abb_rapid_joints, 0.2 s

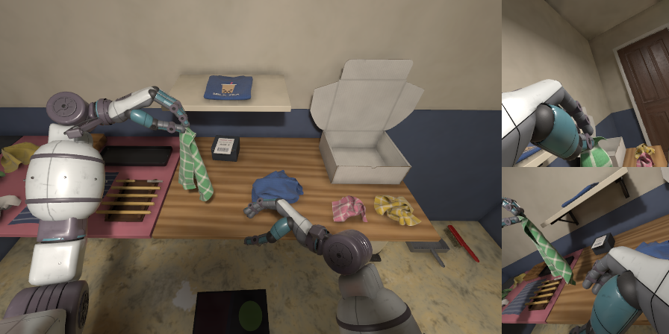R joints 8 13 -8 129 50 -58 39, 511 0 960, 0 89 -45, 100 0 0, 70, tips 22 13 153, 30 103 154, 6 103 155. L joints 47 23 5 96 102 -84 -36, 686 189 1171, 1 -78 -63, -36 58 -73, 0, tips 23 -52 153, 30 -71 154, 6 -62 155. Torso joints 524. Base. Head 0 43. Camera 164 0 1504, 73 0 -68, 0 -100 0
T_ROB_R: MoveAbsJ [7.7,13.4,-8.5,128.9,49.9,-58.4,38.7], vmax, fine, tool0;
T_ROB_R: g_MoveTo 69.8;
T_ROB_R: Set_thumb [21.6,12.8,153.2];
T_ROB_R: Set_index [29.7,102.7,154.3];
T_ROB_R: Set_middle [5.7,103.4,154.5];
T_ROB_L: MoveAbsJ [47.0,23.1,4.8,95.7,102.5,-84.0,-35.6], vmax, fine, tool0;
T_ROB_L: g_MoveTo 0.0;
T_ROB_L: Set_thumb [23.0,-51.8,153.0];
T_ROB_L: Set_index [30.1,-70.8,154.0];
T_ROB_L: Set_middle [5.9,-61.7,155.3];
Set_torso [524.3];
Set_base [0.0,0.0,0.0];
Set_head [0.0,43.1];

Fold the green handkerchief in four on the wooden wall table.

T_ROB_R: g_MoveTo 70.3;
T_ROB_R: Set_thumb [21.7,13.0,153.2];
T_ROB_R: Set_index [29.6,102.7,154.2];
T_ROB_R: Set_middle [5.6,103.2,154.5];
T_ROB_L: MoveAbsJ [46.9,23.2,4.8,95.8,102.5,-84.0,-35.6], vmax, fine, tool0;
T_ROB_L: Set_thumb [22.9,-65.7,147.9];
T_ROB_L: Set_index [29.6,-63.2,151.4];
T_ROB_L: Set_middle [6.6,-56.2,151.9];
Set_head [-0.2,43.1];
